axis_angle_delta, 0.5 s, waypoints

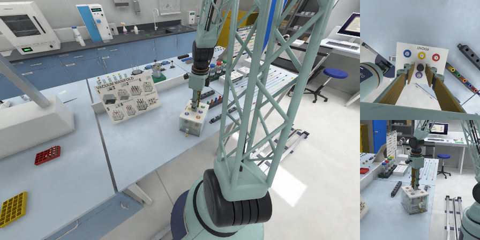R 503 -247 193, 0 0 -100, 56 -83 0, 40. Base. Head -33 48. Camera 47 168 727, 57 -36 -74, -54 -84 0

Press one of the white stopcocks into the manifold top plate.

position: -0.1 -0.1 3.2; rotation: -0.01 -0.02 1.00 1.0
base: 0.0 0.0 0.0
